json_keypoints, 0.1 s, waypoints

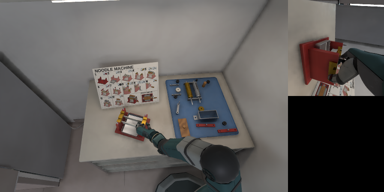R 596 15 103, 65 -49 -58, 65 75 10, 19, tips 15 24 124, 16 70 125, 6 44 71. Base. Camera 297 226 1012, 43 -31 -85, -58 -82 0
{"arm": {"points": [517.6, 73.9, 172.7, 583.2, 0.9, 101.0, 608.2, 30.0, 104.7], "thumb": [15.1, 23.8, 124.2], "index": [15.8, 70.5, 124.9], "middle": [6.0, 44.1, 71.4]}, "base": [0.0, 0.0, 0.000]}

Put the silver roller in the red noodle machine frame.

{"arm": {"points": [516.9, 69.7, 200.4, 582.3, -3.8, 128.8, 607.9, 25.8, 132.7], "thumb": [15.0, 24.0, 124.2], "index": [15.6, 70.3, 124.8], "middle": [6.0, 44.1, 73.4]}, "base": [0.0, 0.0, -0.001]}
